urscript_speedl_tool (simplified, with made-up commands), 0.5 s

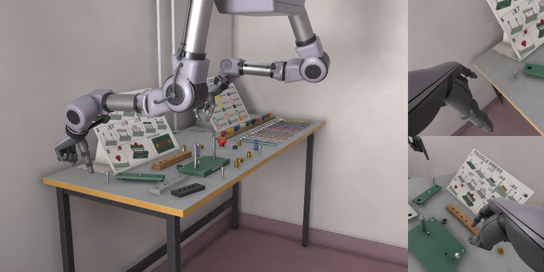R -2 315 1651, -4 99 -13, -96 0 26, 7, tips 15 31 124, 22 62 126, 5 43 74, -11 40 66, -27 37 59. L -387 396 1287, 11 99 12, 75 0 -67, 71, tips 15 12 123, 26 -104 125, 5 -42 77, -11 -38 69, -27 -37 61. Base. Camera 496, 0 23 97, 100 0 0

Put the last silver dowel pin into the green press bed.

right: speedl(in_tool([0.000, 0.000, 0.000, 0.00, 0.00, 0.00]), a=5)
right: rq_move(236)
right: set_thumb([0.000, 0.000, 0.000])
right: set_index([0.000, 0.000, 0.000])
right: set_middle([0.000, 0.000, 0.000])
right: set_ring([0.000, 0.000, 0.000])
right: set_little([0.000, 0.000, 0.000])
left: speedl(in_tool([0.000, 0.000, 0.000, 0.00, 0.00, 0.00]), a=5)
left: rq_move(67)
left: set_thumb([0.000, 0.000, 0.000])
left: set_index([0.000, 0.000, 0.000])
left: set_middle([0.000, 0.000, 0.000])
left: set_ring([-0.001, -0.004, -0.006])
left: set_little([0.000, -0.001, -0.002])
set_base([-0.010, -0.049, 0.000])
